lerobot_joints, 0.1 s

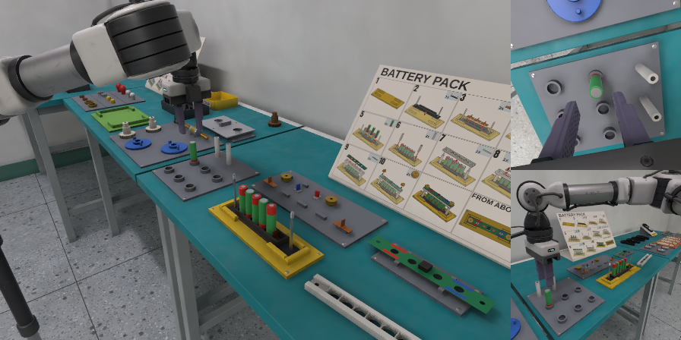R joints 36 106 -88 117 -76 84 -26, 635 174 108, 0 0 -100, 96 29 0, 38. Torso joints 586. Base. Camera 506 -689 409, 30 84 -45, 94 -34 -1
{"j1.pos": 36.0, "j2.pos": 105.6, "j3.pos": -88.5, "j4.pos": 117.0, "j5.pos": -75.5, "j6.pos": 84.1, "j7.pos": -26.2, "grip.pos": 35, "t1.pos": 585.9, "forward.pos": 0.0, "left.pos": 0.0, "turn_left.pos": 0.0}

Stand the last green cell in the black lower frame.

{"j1.pos": 36.0, "j2.pos": 104.7, "j3.pos": -90.0, "j4.pos": 117.5, "j5.pos": -77.1, "j6.pos": 83.1, "j7.pos": -25.9, "grip.pos": 35, "t1.pos": 585.9, "forward.pos": 0.0, "left.pos": 0.0, "turn_left.pos": 0.0}
